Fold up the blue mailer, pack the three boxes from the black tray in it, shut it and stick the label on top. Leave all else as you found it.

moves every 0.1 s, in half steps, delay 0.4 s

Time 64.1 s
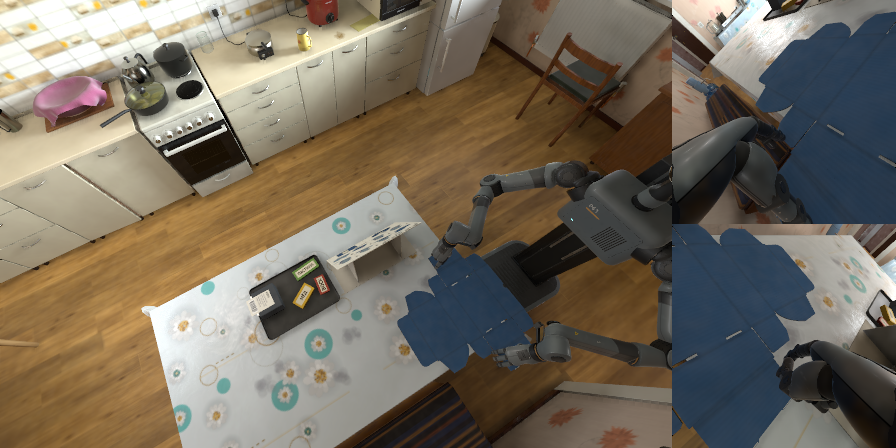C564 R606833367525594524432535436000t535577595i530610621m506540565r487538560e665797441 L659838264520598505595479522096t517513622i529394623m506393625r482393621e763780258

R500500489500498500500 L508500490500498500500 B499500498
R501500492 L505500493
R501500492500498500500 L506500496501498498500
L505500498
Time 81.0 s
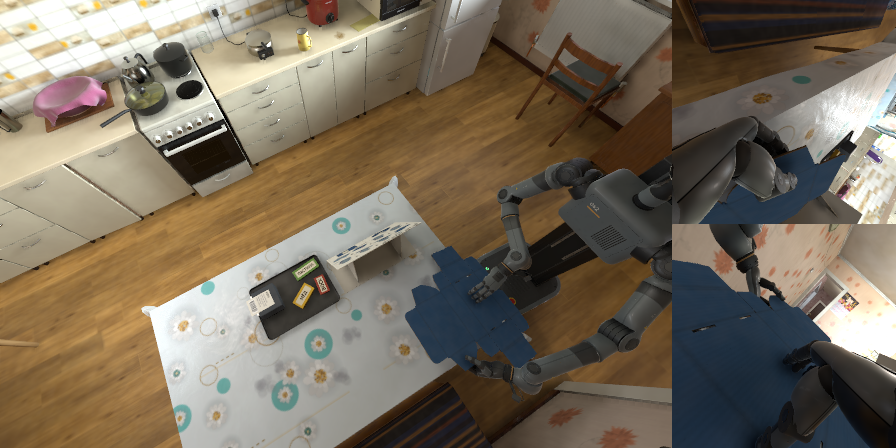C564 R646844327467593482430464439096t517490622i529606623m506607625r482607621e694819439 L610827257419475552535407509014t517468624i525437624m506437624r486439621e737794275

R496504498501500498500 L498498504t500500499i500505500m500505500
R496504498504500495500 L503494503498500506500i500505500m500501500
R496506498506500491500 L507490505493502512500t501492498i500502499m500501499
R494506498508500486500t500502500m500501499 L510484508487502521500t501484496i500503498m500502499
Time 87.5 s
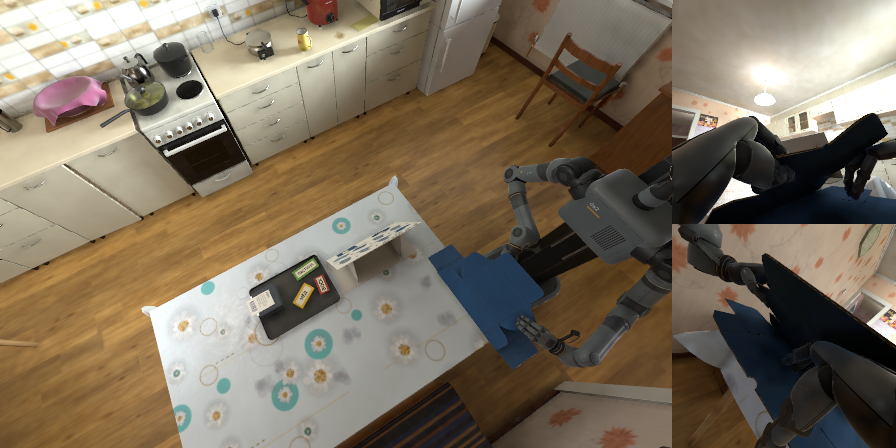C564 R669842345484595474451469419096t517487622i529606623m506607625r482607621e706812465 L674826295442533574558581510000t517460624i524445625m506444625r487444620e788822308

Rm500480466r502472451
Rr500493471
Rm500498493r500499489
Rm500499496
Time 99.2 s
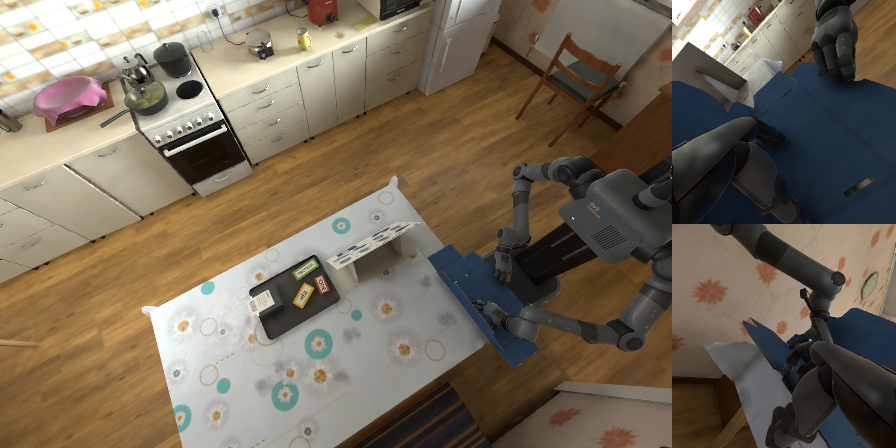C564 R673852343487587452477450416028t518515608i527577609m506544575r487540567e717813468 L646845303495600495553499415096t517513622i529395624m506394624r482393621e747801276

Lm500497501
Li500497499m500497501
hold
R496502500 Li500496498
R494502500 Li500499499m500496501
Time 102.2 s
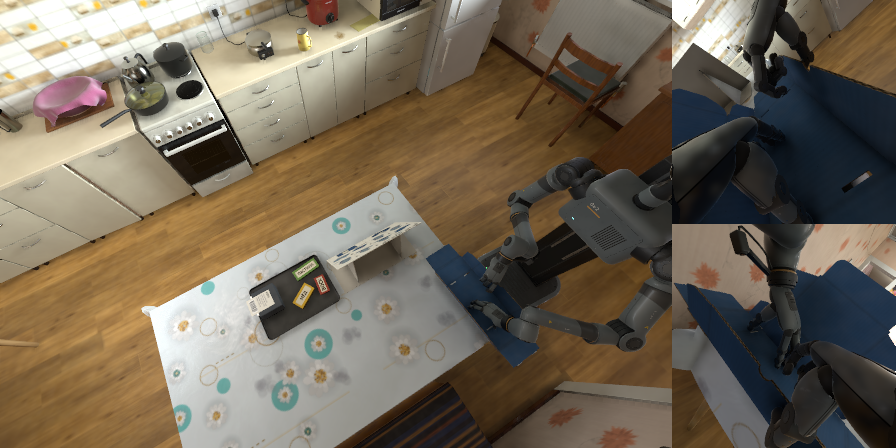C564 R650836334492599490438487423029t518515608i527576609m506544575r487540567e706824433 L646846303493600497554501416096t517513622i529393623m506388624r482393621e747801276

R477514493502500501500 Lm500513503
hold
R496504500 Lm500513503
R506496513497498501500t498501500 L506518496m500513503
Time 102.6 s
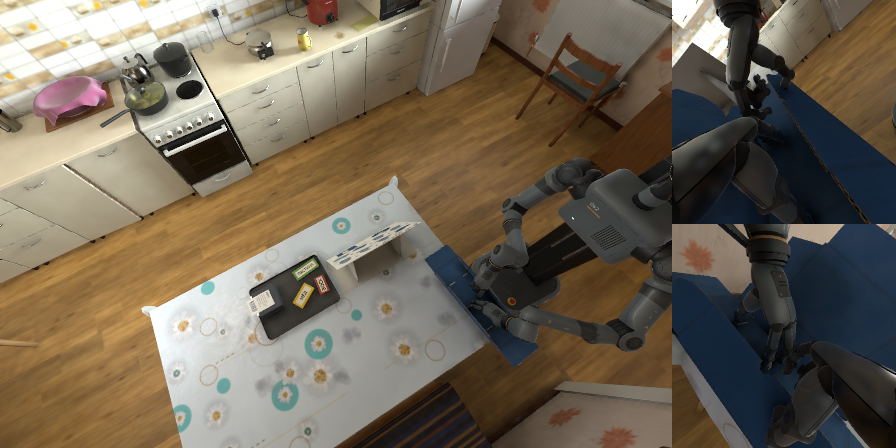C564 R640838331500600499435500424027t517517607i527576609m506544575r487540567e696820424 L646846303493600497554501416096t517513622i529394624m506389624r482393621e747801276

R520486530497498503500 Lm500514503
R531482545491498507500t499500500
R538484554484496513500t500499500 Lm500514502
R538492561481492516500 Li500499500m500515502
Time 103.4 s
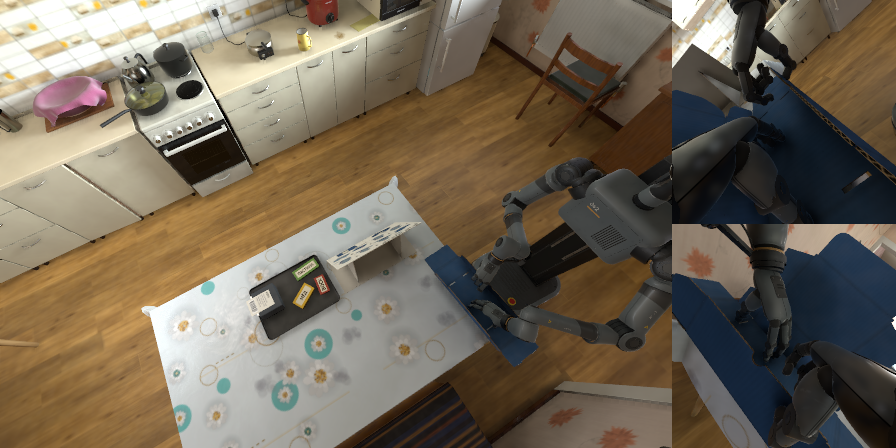C564 R643836337496600495436493423026t516517607i527576609m506544575r487540567e702822434 L646846303493600497553501415096t517513622i529395623m506391624r482393621e747801276

R501504507t501499500
hold
hold
hold
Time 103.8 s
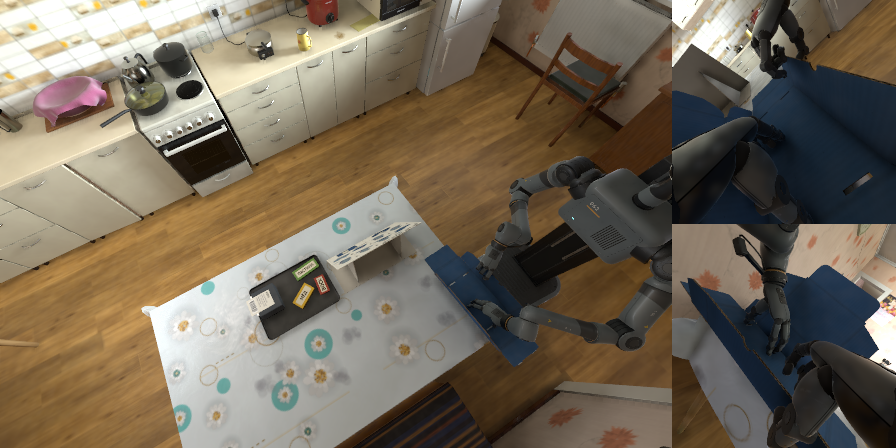C564 R650835348486597480444476421027t516516607i527576609m506544575r487540567e714821451 L645846304493600496553501415096t517513622i529394623m506393624r482393621e747801276

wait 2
Rt500499503i500503505m500500504
Rt499492511i501512513m500502518r500499511
Rt499482515i502524514m500522540r500508535
Rt500475510i502525508m500548544r497541552 Lm500515503
Rt500480504i501512503m500559529r496559542
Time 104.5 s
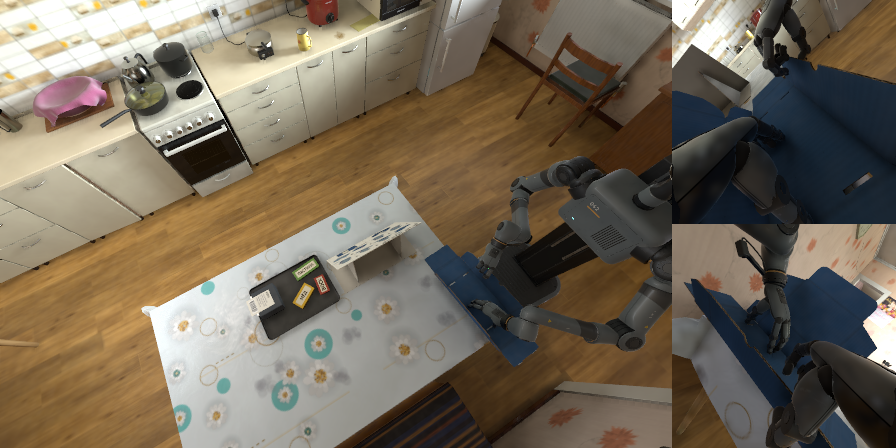C564 R650836350486597479445475420028t517516608i527577609m506544575r487540567e715820453 L645846304493600497553501415096t517513622i529394623m506392624r482393621e747801276

Rm500543509r496551518
Ri500501500m500519500r498526501
Rt501499500m500506499r499514498
Rr499509499
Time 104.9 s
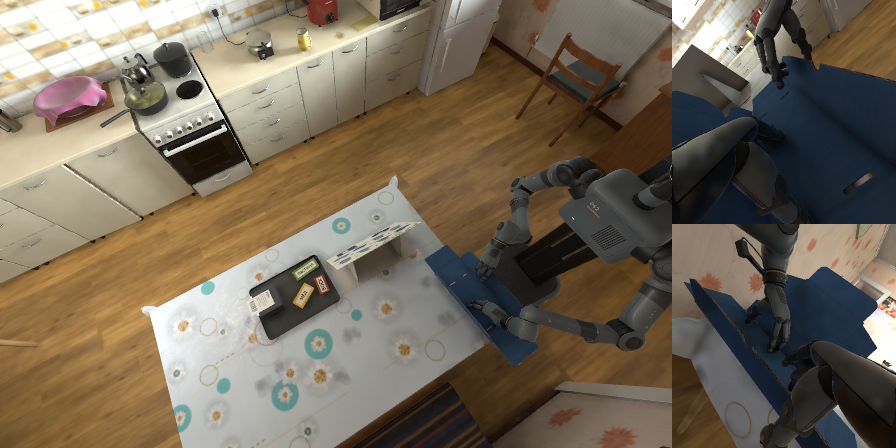C564 R650836350486597479445475420079t517494623i529604624m506575622r486561615e715820453 L645846304493600497553501415096t517513622i529394623m506393625r482393621e747801276

Rt500499500 Lm500514502
hold
hold
hold
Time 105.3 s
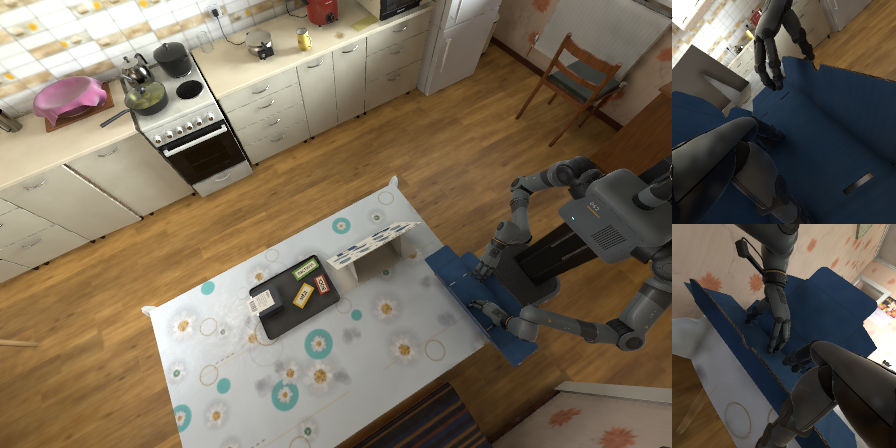C564 R650836350486597479445475420096t517488622i529605624m506606625r482603622e715820453 L645846304493600497553501415096t517513622i529394623m506393625r482393621e747801276

hold
hold
hold
hold
Lm500514501
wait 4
Lm500511502
hold
Lm500510503
hold
Lm500509503
R498502499 L507520494
hold
Lm500509502
hold
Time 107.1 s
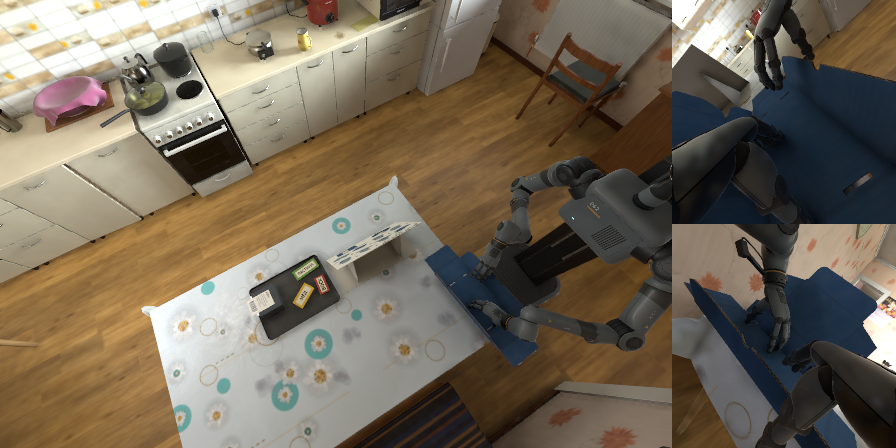C564 R650836350486597479445475420096t517487622i529605624m506607625r482607622e715820453 L646846303493600496553501415096t517513622i529394623m506395625r482393621e747801276

Lm500508502
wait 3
Lm500507501
hold
Rt500505502i500497501m500497500r500497500
R496500505497500497500t500511502i499491501m500491500r501491500 Lm500507502
R493498512493500491500t500513501i499489500m500488500r501489499
R488498523488502482500t500511500i499490499m500488500r501490499 Lm500506502
R484496530483504474500t500510499i499491499m500488500r501489500
R482494534480502470500t500504500i500498500m500497500
R481496536480502470500t500511500i499493500m500495500r501494500
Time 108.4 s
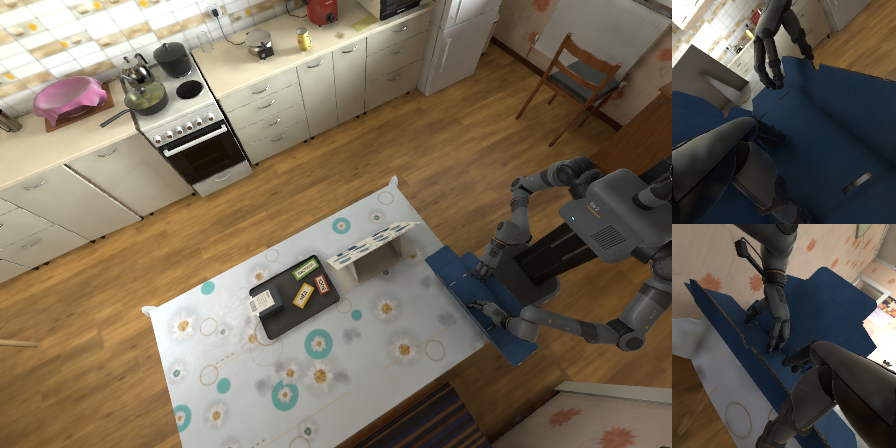C564 R650836350487597478445475421093t517492623i528601625m506603625r482603622e715820453 L646846303493600496553501415096t517513622i529394623m506394624r482393621e747801276

R481498537480504470500t500502500i500498500m500499500
R481496536480504468500t500506500i500496500m500498500
R481496536479504468500t500497500i500501500m500498500
R481498536479504468500 Lm500506502
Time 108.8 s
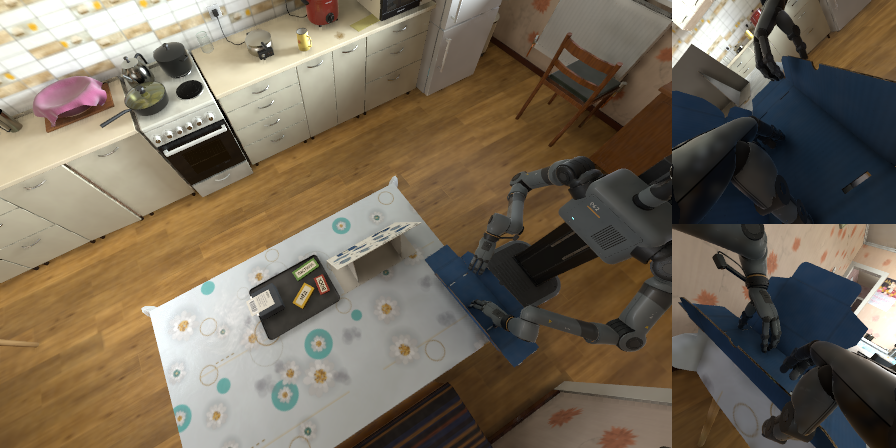C564 R648835356503594467439475424067t517505623i527588624m506589625r484589621e715818459 L646846303493600496553501415096t517513622i529394623m506394624r482393621e747801276

R483498536480502470500i500501500m500499500
R483496536478502469500
R483496536478504469500 Lm500505502
R481498536480504468500
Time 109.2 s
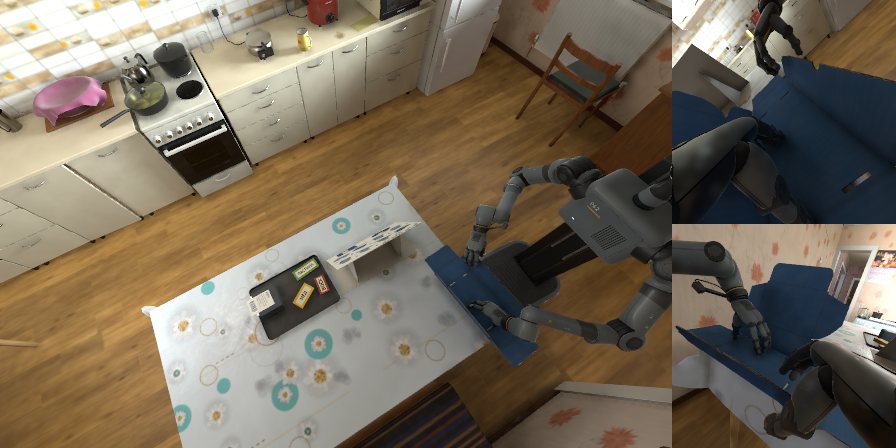C564 R645833364523585452432479430059t517510624i527585624m506587625r484586621e714814465 L646846303493600496553501415096t517513622i529394623m506393624r482393621e747801276

R482500534480502468500
R484500534478502469500
R484498534478504469500
R483500536480504468500
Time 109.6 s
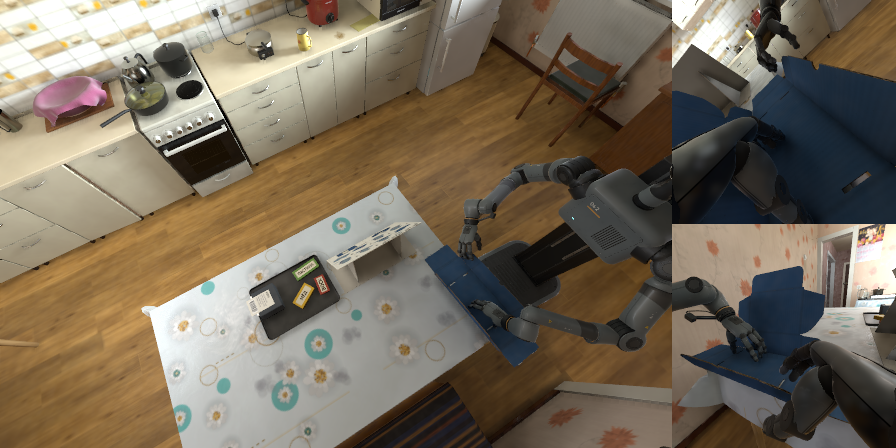C564 R642832372539569439426483435062t517508624i527586624m506586625r484586621e715813467 L646846303493600496553501415096t517513622i529394623m506393624r482393621e747801276

R486500535482502471500
R493504534481502473500
R514512529484502476500
R536522523490502483500
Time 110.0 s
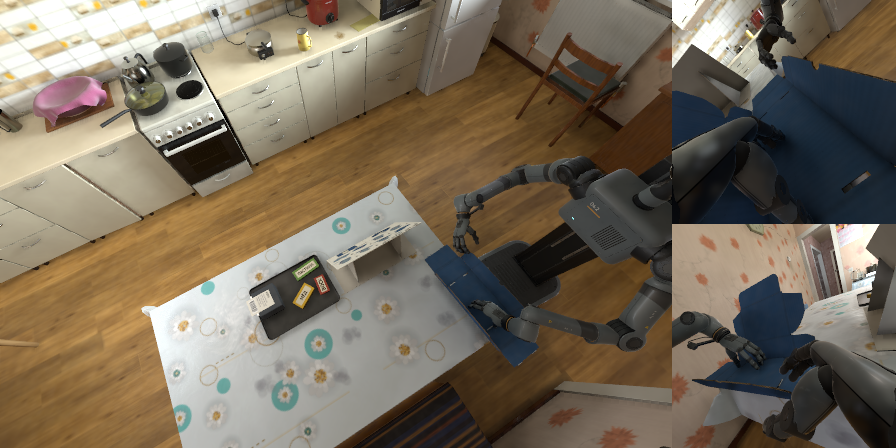C564 R639830379551547428422491438062t517507624i527586624m506586625r484586621e715813466 L646846303493600496553501415096t517513622i529394623m506393624r482393621e747801276

R556528501
R559528476499500497500 Lm500505503
R539520457501502498500
R508512447500508500500
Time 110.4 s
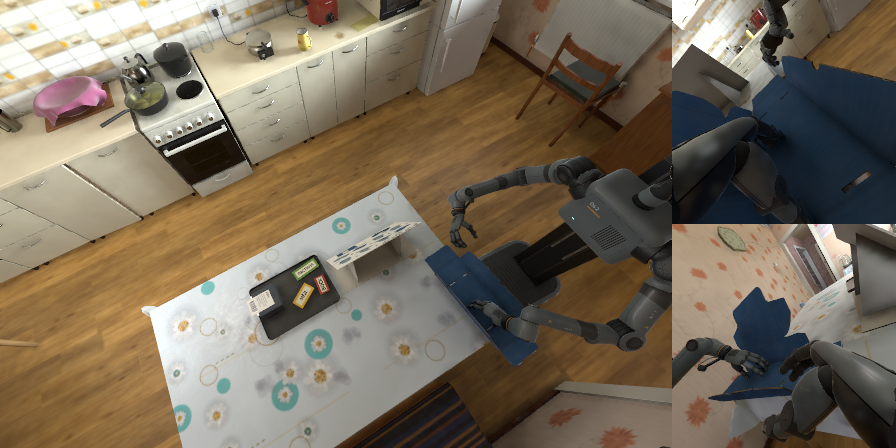C564 R638830386557528422420497440062t517507624i527586624m506586625r484586621e717814465 L646846303493600496553501415096t517513622i529394623m506393624r482393621e747801276

R479506446500514500500
R460504449500520500500 Lm500504501
R458502449500526500500
R467502443500528500500
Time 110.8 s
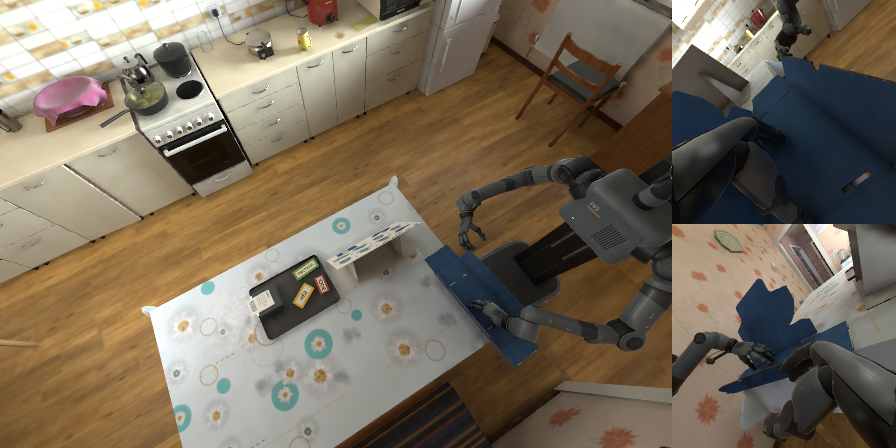C564 R650835383557522421419500442062t517507624i527586624m506586625r484586621e726815465 L646846303493600496553501415096t517513622i529394623m506393625r482393621e747801276

R481502436502528501500 Lm500504501
R494500431502526501500
R511500431500518500500
R523500438
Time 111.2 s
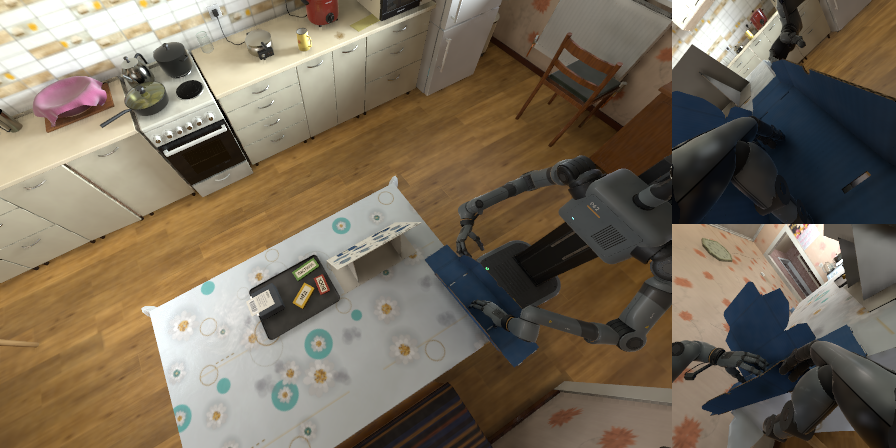C564 R645836373547522415413500451062t517507624i527586625m506586625r484586621e726818460 L646846303493600496553501415096t517513622i529394623m506393625r482393621e748801276

R533500451501496498500i500502501 Lm500504501
R538502464501488498500
R541502478500486500500
R539502488500486500500i500499500e509498504 Lm500504502
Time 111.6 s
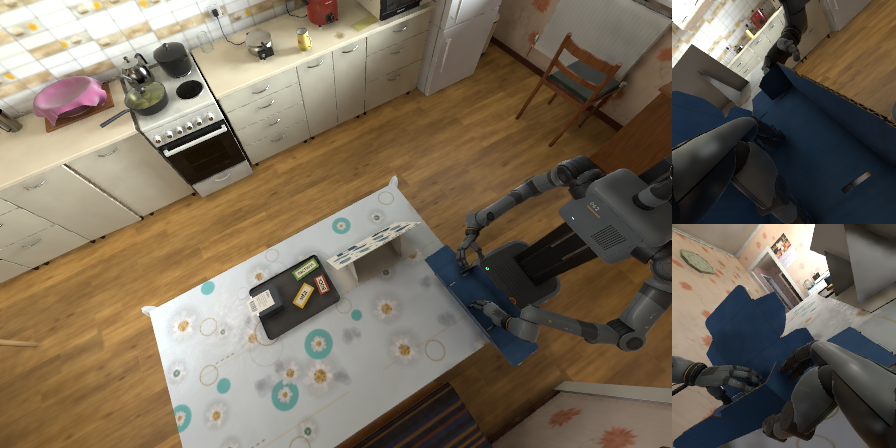C564 R642836358529522407405500470062t517507624i527585624m506586625r484586621e730821453 L646846303493600496553501415096t517513622i529394623m506393625r482393621e747801276

R533502494500488500500
R516500498
R488502504500504500500
R462502508501510498500r500498500
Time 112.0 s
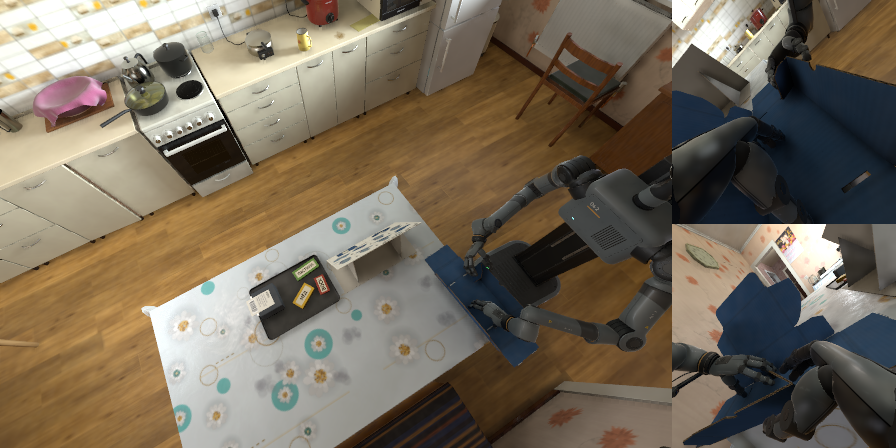C564 R650836350535522409407500465063t517507624i527587625m506587625r484587621e731821452 L646846303493600496553501415096t517513622i529394623m506393624r482393621e747801276

R448502511501514498500
R444502510500516500500
R450502506500514500500 Lm500504502
R458502502500510500500
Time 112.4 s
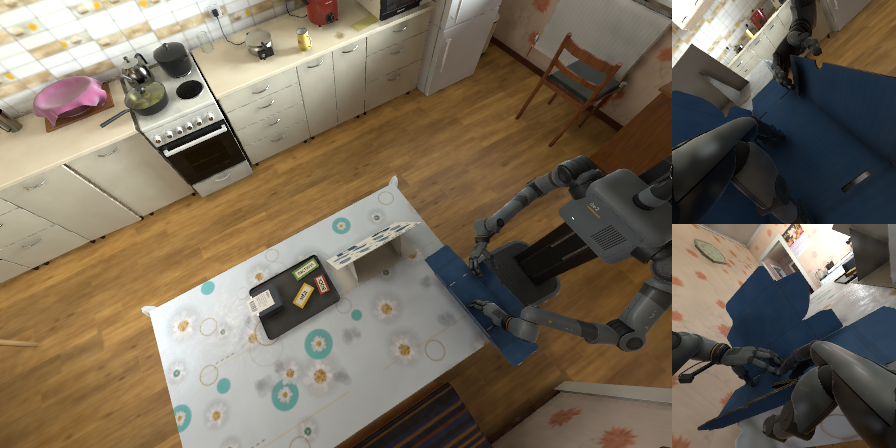C564 R653836350538522410408499461063t517507624i527586625m506586625r484587621e733821452 L646846303493600496553501415096t517513622i529394623m506393624r482393621e747801276

R465502505500508500500t500501500r500501500
R476502512
R491502522500504500500t500505500m500499500r500496500
R502500531t500509500i500498500m500498500
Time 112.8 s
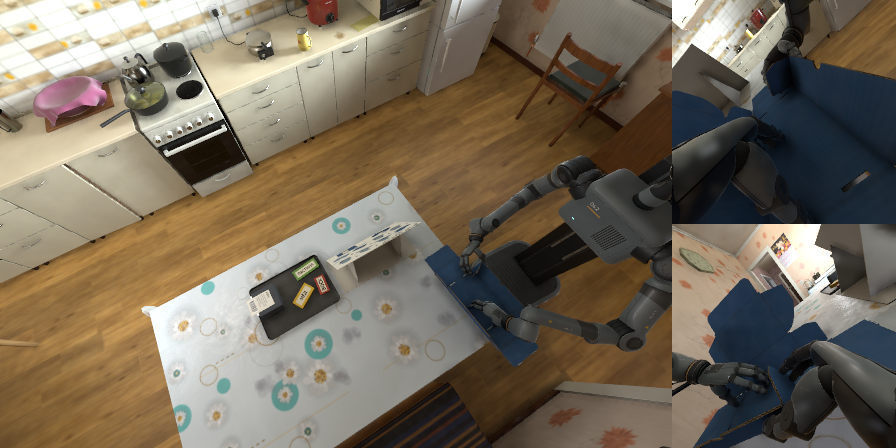C564 R644836352529522407405500470063t517507624i527586625m506586625r484586621e730822450 L646846303493600496553501415096t517513622i529394623m506393624r482393621e747801276

R501500539i500497500r500501500
R495498539t500497500i500500499m500501500
R490498530 Lm500505502
R487500521i500502500
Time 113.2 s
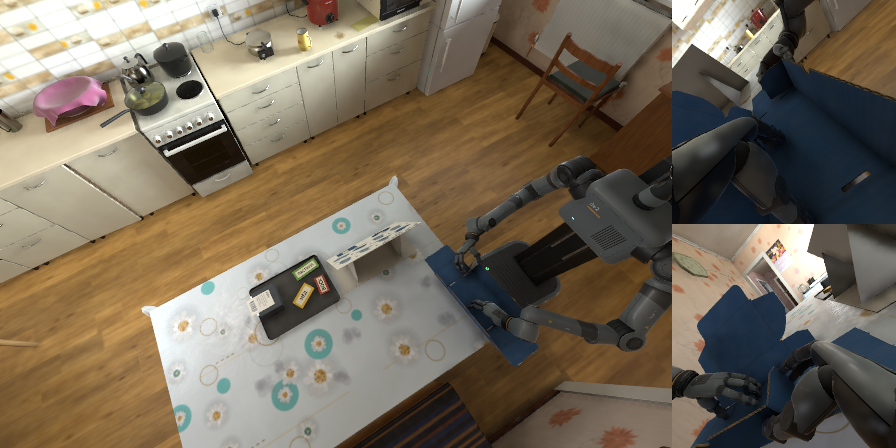C564 R638836354525522406403500475063t517507623i527586625m506586625r484586621e728822449 L646846303493600496553501415096t517513622i529394623m506393624r482393621e748801276

Rt500498500
hold
L498502499500500500500m500504502
hold
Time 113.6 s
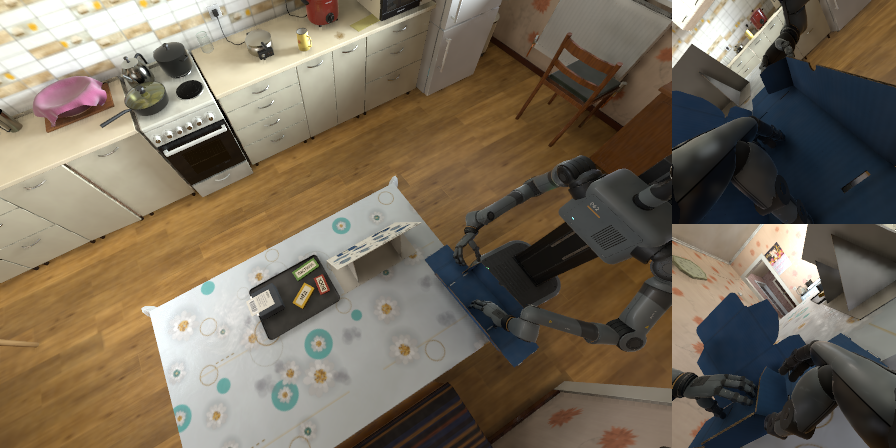C564 R638835362524522405403499475058t517511624i527585625m506585625r484586621e730821454 L646846303493600496553501415096t517513622i529394623m506393625r482393621e747801276

hold
Lm500501500
hold
Lm500500499
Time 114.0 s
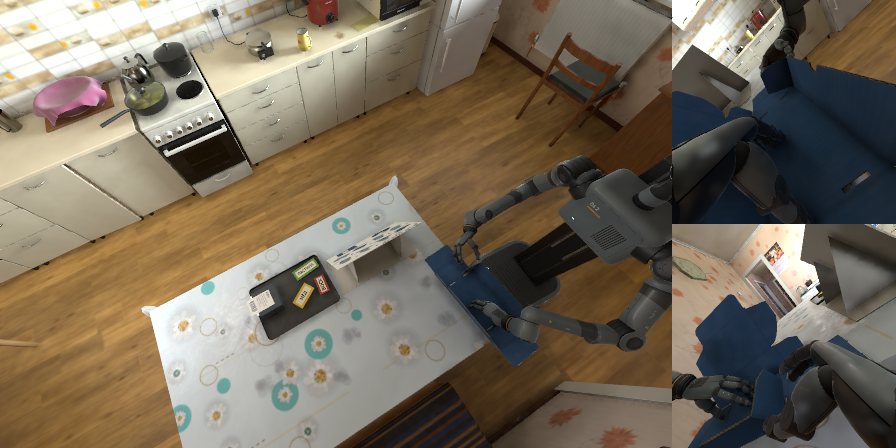C564 R637835364524522406403500475063t517507624i527586625m506586625r484586621e730820454 L646846303492600497553502415096t517513622i529394623m506394626r482393621e748802276

hold
Lm500499500
L501504498499500497500m500499500
L503508497498500495500
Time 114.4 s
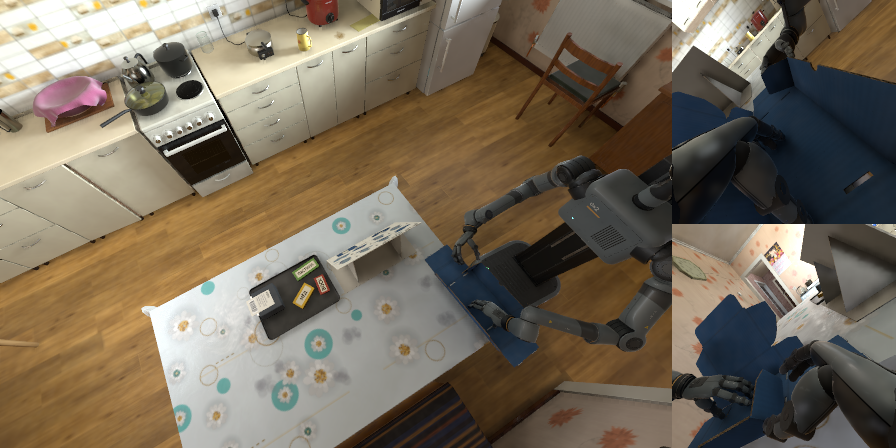C564 R636835363524522406403500475063t517507624i527586625m506586625r484586621e730820454 L645846303492600497553501415096t517513622i529394623m506395626r482393621e748801276

L505514498496500494500
L505520498494500493500
R500502500 L508524497495500491500
hold
hold
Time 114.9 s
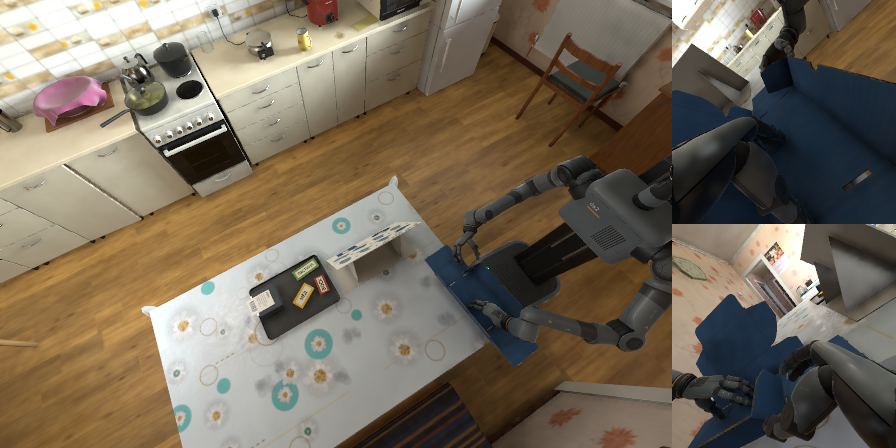C564 R637835363524522406403500475063t517507624i527586625m506586625r484586621e730820454 L646846303494600496553500415096t517513622i529394623m506393624r482393621e747801276

L504524500
Lm500504502
hold
Lm500505503
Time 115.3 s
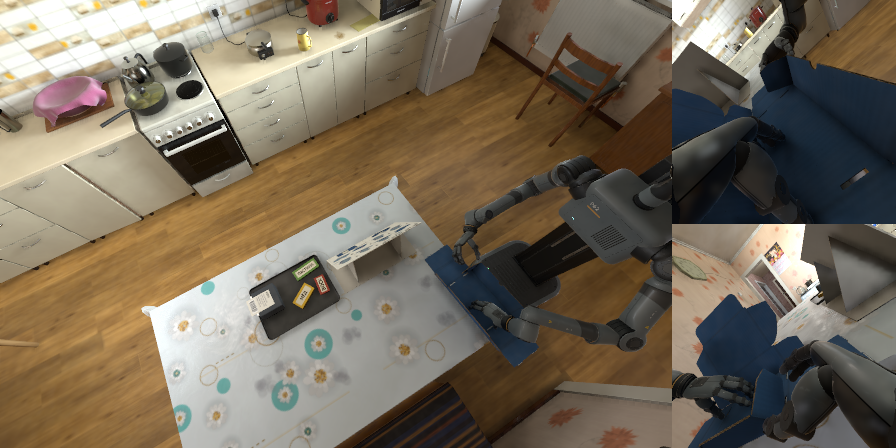C564 R637835364524522406403500475063t517507624i527586625m506586625r484586621e730820454 L646846302494600496553499415096t517513622i529393623m506391623r482393621e747801276

hold
Li500501501m500505503
hold
Lm500506502
Li500499500
hold
Li500498499m500506503
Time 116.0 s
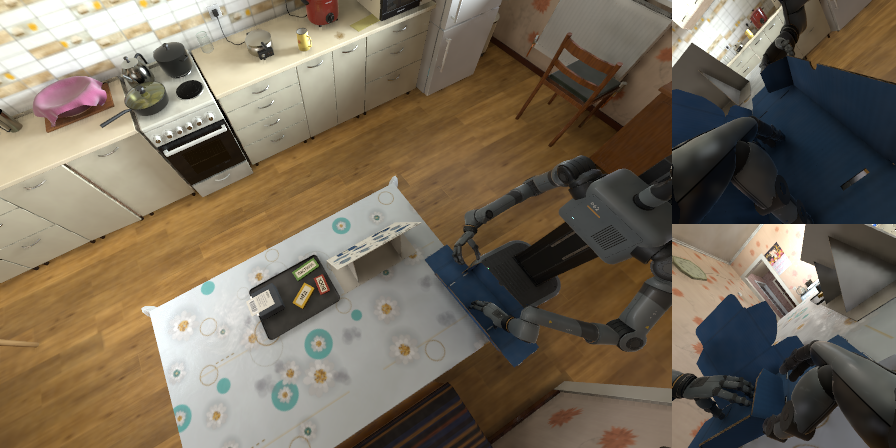C564 R637835364524522406403500475063t517507624i527586625m506586625r484586621e730820454 L646846302494600496553500415096t517513622i529394624m506391624r482393621e747801276

hold
hold
hold
hold
Lm500506502
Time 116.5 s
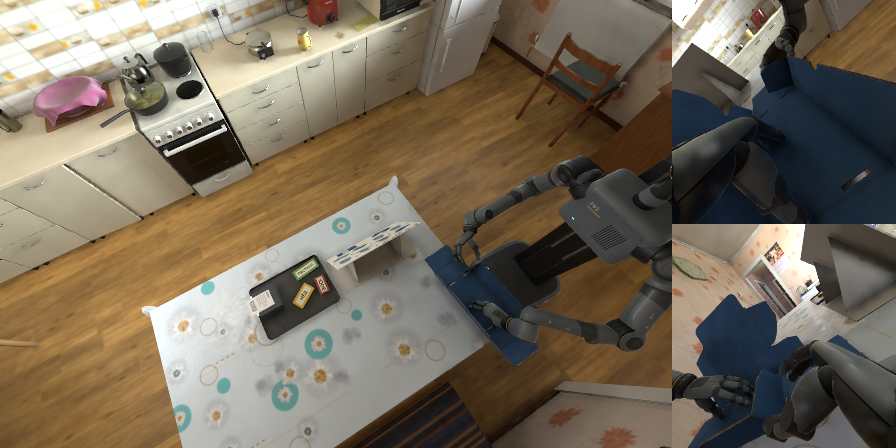C564 R637835364524522406403500475063t517507624i527586625m506586625r484586621e730820454 L646846303494600496553500415096t517513622i529394624m506392624r482393621e747801276

Li500501500
hold
R494500500
R479500498 Lm500507502
R458500496503498499500
R427500494503496499500
R404500491501496498500
R391500486501496498500
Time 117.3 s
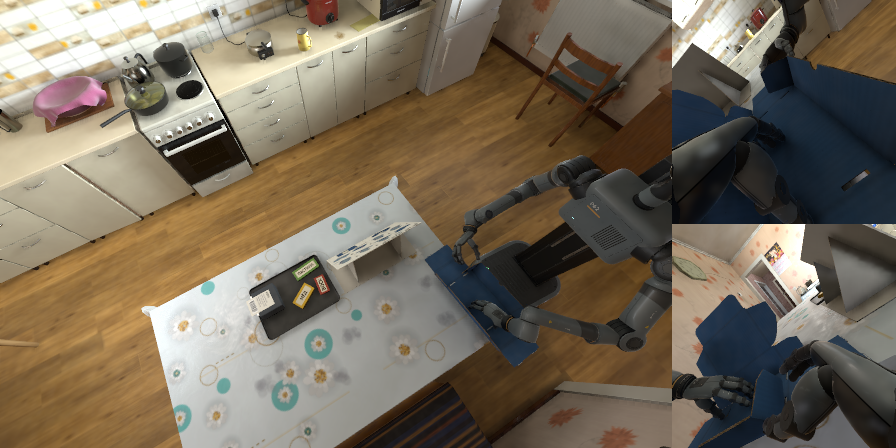C564 R636835364524522406403500475063t517507624i527586625m506586625r484586621e730820454 L646846303494600496553500415096t517513622i529394623m506392624r482393621e747801276

R391500482
R389500477
R394504470502500501500
R397504462 Lm500507503
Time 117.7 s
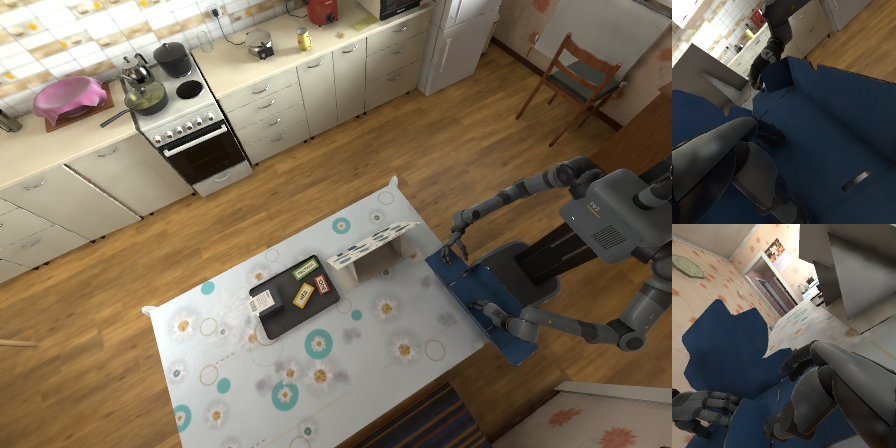C564 R620834362527522406404501472063t517507624i527586625m506586625r484586621e716821451 L646846303494600496553500415096t517513622i529394623m506393624r482393621e747801276

R400506453
R411508442
R431510435
R467512433
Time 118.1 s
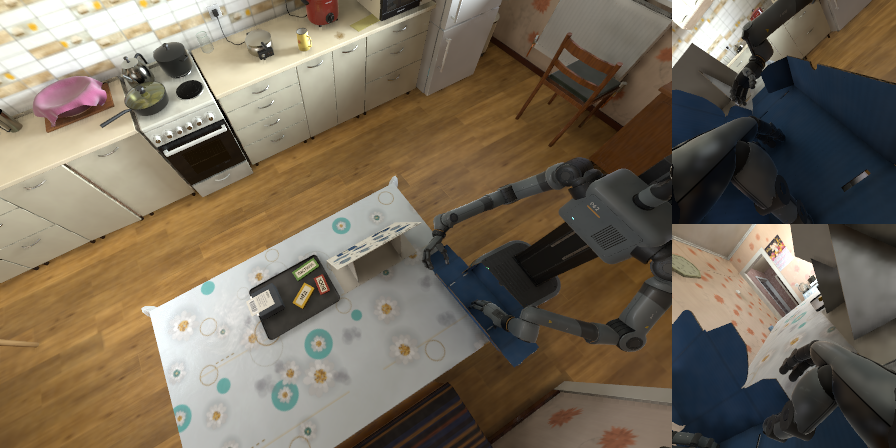C564 R597834357529522407404500471063t517507624i527586625m506586625r484586621e693817441 L646846303494600496553500415096t517513622i529394623m506393624r482393621e747801276

R504514443502500501500
R534512469502494501500
R552506493500486500500
R560506507501478498500 Lm500508502
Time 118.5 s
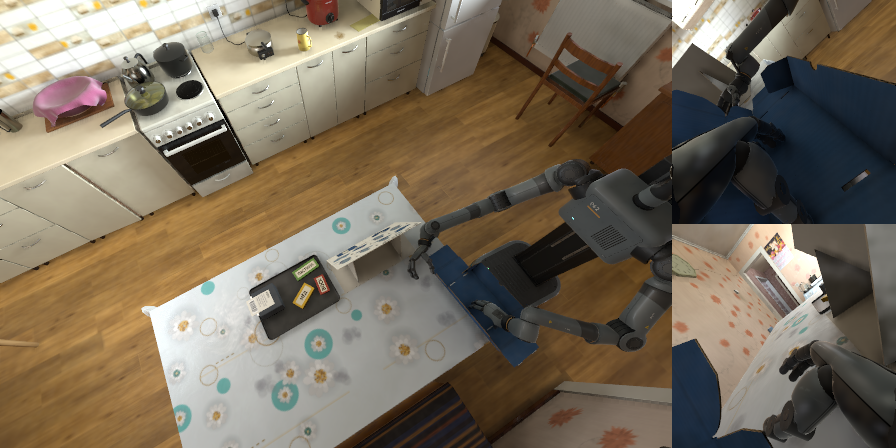C564 R581834347529522407404500471063t517507624i527586625m506586625r484586621e674807425 L646846303493600496553500415096t517513622i529394623m506393625r482393621e747801276

R562504506501472498500
R561502492500468500500
R559502476500468500500
R555502460500476500500
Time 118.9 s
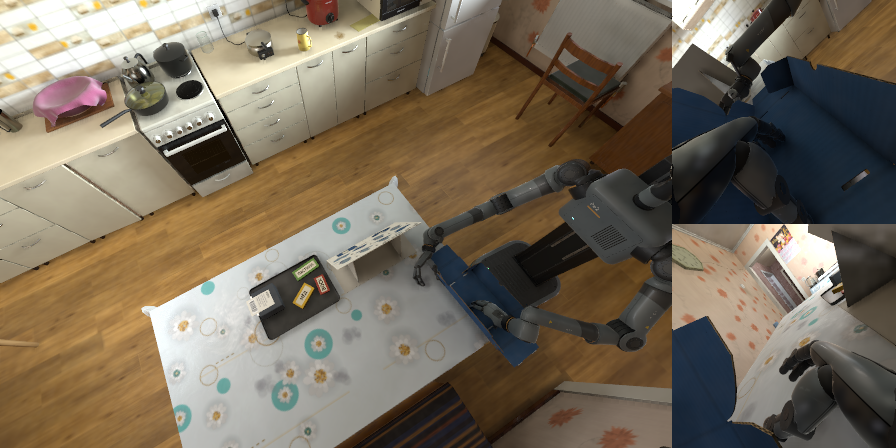C564 R589836340535523409407500464062t517508624i527586625m506586625r484586621e676808423 L646846303493600497553501415096t517513622i529394623m506392625r482393621e747801276

R544502451500486500500t501497500
R528500447498498499500
R511502446500508500500t501498500
R499504450501510498500
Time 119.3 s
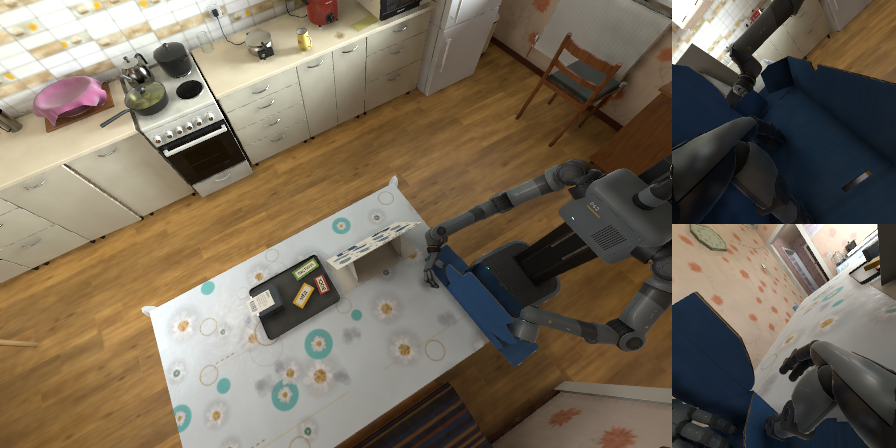C564 R603836338554523419417500444061t516509624i527586625m506586625r484586621e677810425 L646846303494600497553501415096t517513622i529394623m506393625r482393621e747801276

R486504455501510498500
R478504459500510500500
R474504463500508500500t500501500
R477502471500506500500
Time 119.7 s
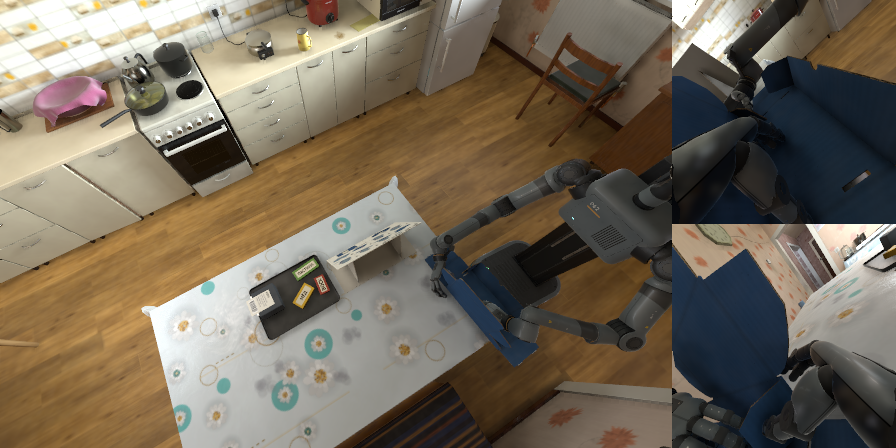C564 R608836327555523419417500444064t517506623i527586625m506586625r484586621e680812421 L646846303494600496553500415096t517513622i529394623m506393625r482393621e747801276

R483502484t500502500
R500502506502498501500
R514502529502494501500t500503500
R524504553500488500500
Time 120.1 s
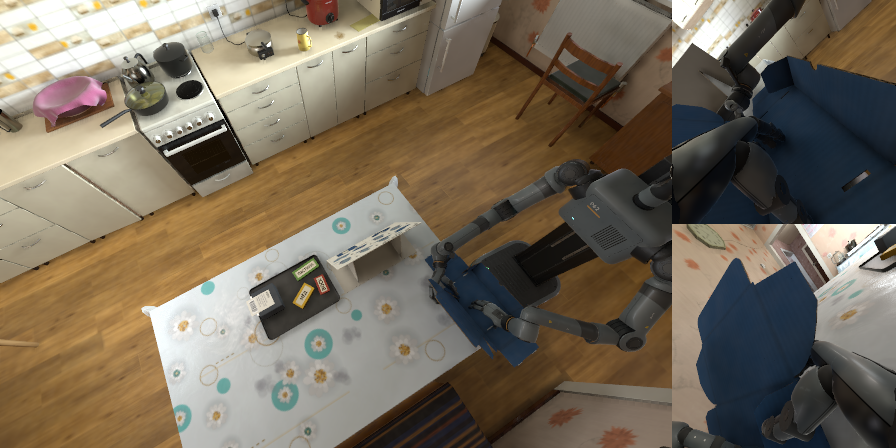C564 R605836319551522417414500448064t517505623i527586625m506586625r484586621e678809415 L646846303494600496553500415096t517513622i529394623m506393625r482393621e747801276

R525504560500484500500e506510548
R521502554500482500500t499501500e498502538
R517502544501480498500t499500500
R512500535499480497500
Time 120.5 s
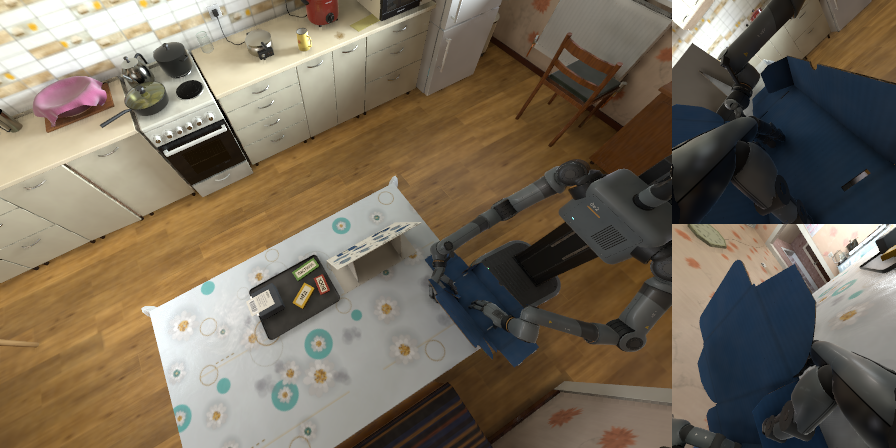C564 R605836322552523418415500447063t517507623i527586625m506586625r484586621e677809415 L646846303494600497553501415096t517513622i529394623m506392624r482393621e747801276

R502500527498482499500t500499500
R486502518500488500500
R471504514500494500500i500498499
R463502517500496500500i500499500
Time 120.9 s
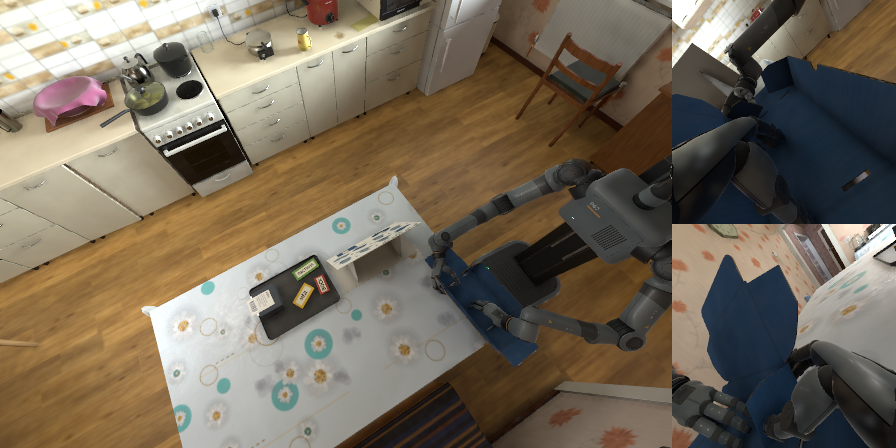C564 R611836333563523425423501436062t517508623i527587625m506586625r484586621e678810423 L646846303494600496553500415096t517513622i529394623m506393624r482393621e747801276

R464500520
R470498520
R482498517
hold
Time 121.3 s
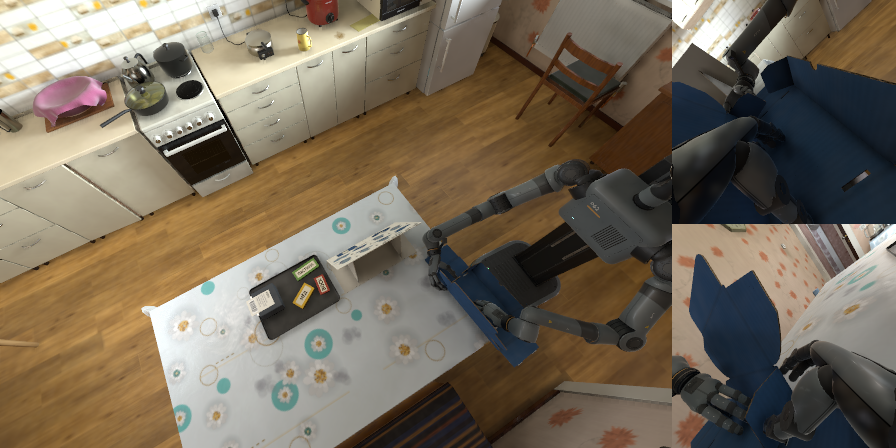C564 R608836338568522430428500430062t517507623i527586624m506586625r484586621e672806422 L646846303494600496553500415096t517513622i529394623m506393624r482393621e747801276

hold
R496504498
hold
hold
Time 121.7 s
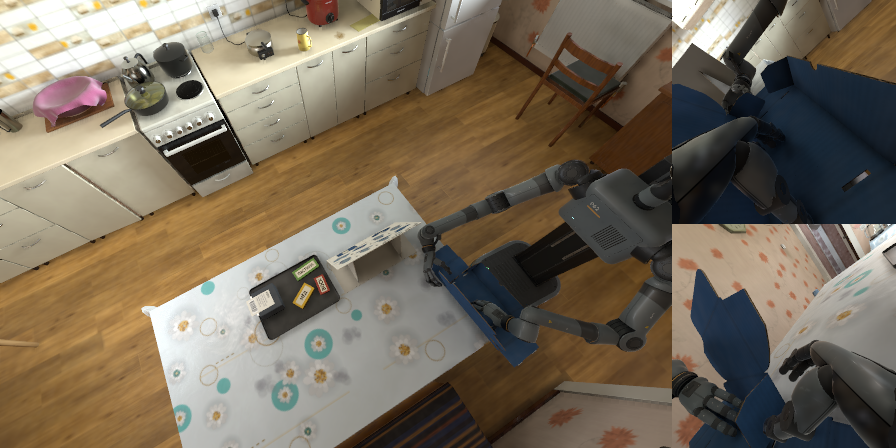C564 R603835342569523431429500430062t517507623i527586625m506586625r484586621e667800420 L646846303494600496553500415096t517513622i529394623m506393624r482393621e747801276

Lm500508502
hold
R499504497
hold
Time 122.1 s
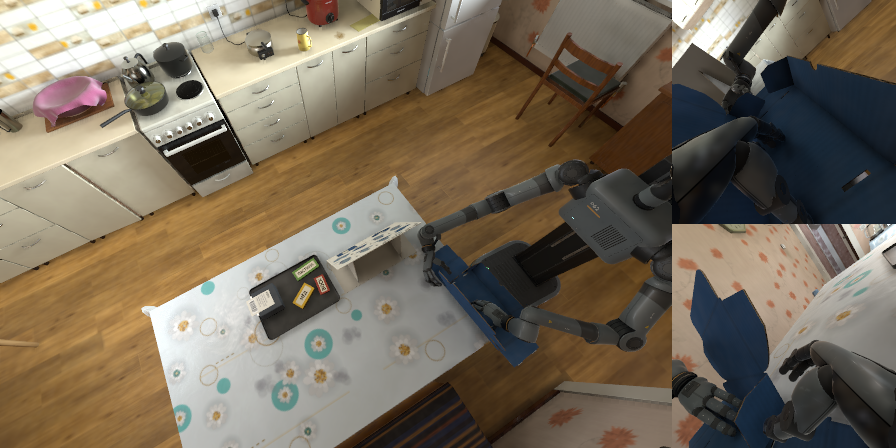C564 R603835342569523431429500430062t517507623i527586625m506586625r484586621e667799420 L646846303494600496553500415096t517513622i529394623m506393624r482393621e747801276

R498504499 Lm500508503
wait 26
Lm500509502
hold
hold
Ri500501500m500499500
Rt500495501i500506501m500489498r501493499 Lm500508502
Rt500488501i501509501m500467480r502477491
Rt500484499i501515499m500461462r503458470
Rt500486498i501513498m500472460r502464455
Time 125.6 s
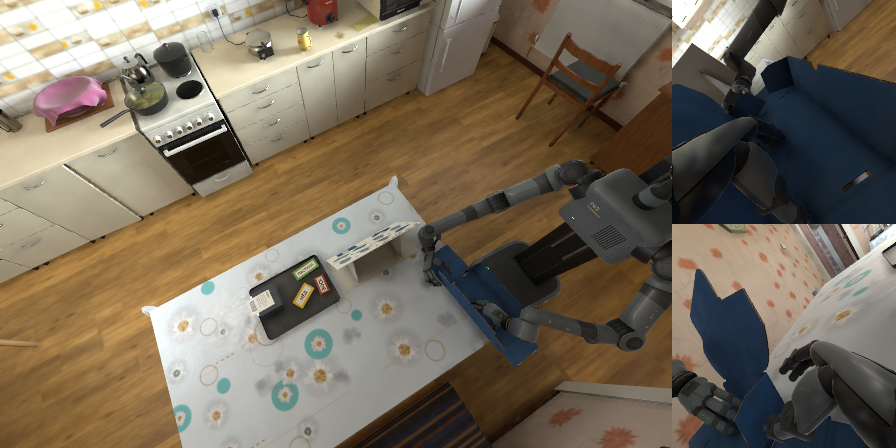C564 R603836342569523431429500430062t517507623i527586625m506586625r484586621e667799420 L646846303494600497553500415096t517513622i529394623m506393624r482393621e747801276

Rt501491498r501480458 Lm500508503
Rm500497490
Rm500499494
Rt500499500m500500495r500500497
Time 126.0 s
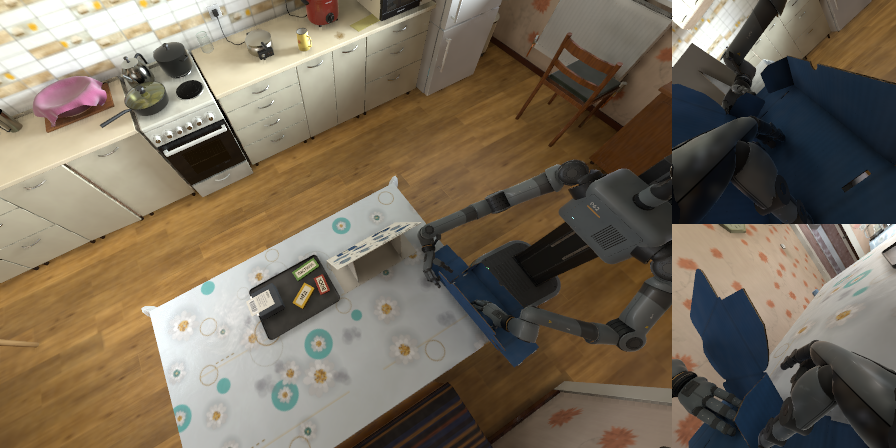C564 R603836342569523431429500430064t516494624i528599625m506549596r487551601e667799420 L646846303494600496553500415096t517513622i529394623m506393624r482393621e747801276

hold
Rt500509502i500498501
R498502504502500505500t500512502i499492501
R499502513503500510500t500514501i499489501
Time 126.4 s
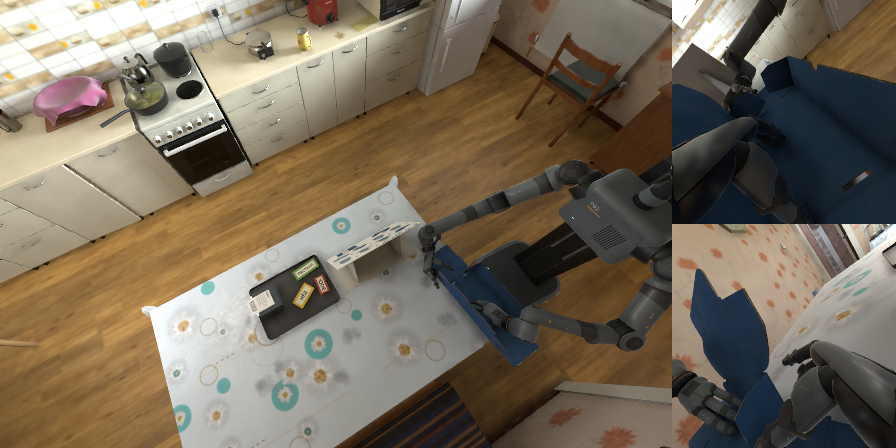C564 R603836342569523431429500430070t517487622i529605624m506543577r487540568e667799420 L646846303494600496553500415096t517513622i529394623m506393624r482393621e747801276

R502500527505498519500i499488500
R502500538506496528500i499489500
R502500544506496533500i500495500
R504500545505496535500t499502498i499495500
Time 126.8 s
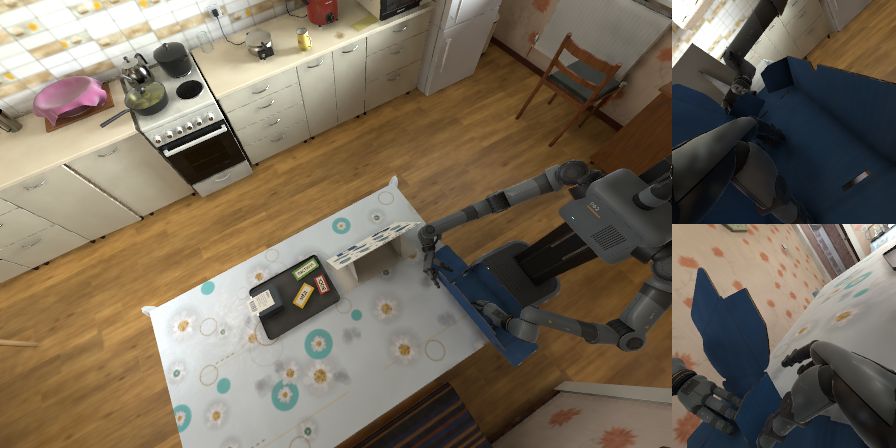C564 R603836343568525431429499430060t517495623i528599625m506543575r487540567e667800420 L646846303494600497553501415096t517513622i529394623m506393624r482393621e747801276

R505498545507496535500t500499500i500496500
R505498545507496535500t500506501i499490500m500500498r500500498
R505500545508496533500t500501500i500499500m500501500r500499500
R506500543506496533500t500508500i500496500m500500499r500500499
